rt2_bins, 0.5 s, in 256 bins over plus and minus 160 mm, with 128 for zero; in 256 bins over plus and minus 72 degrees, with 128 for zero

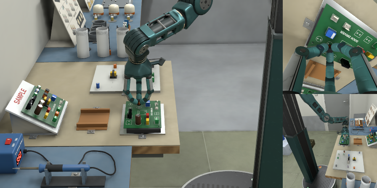R 369 246 43, 0 0 -100, -15 99 0, 9, tips 0 -13 152, 11 6 152, -11 6 152. Base. Camera 115 1656 749, 15 -89 -43, -99 -16 -2

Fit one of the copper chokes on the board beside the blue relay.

0 128 128 122 129 127 128 255 128 128 128 128 128 128 128 128 128 128 128 128
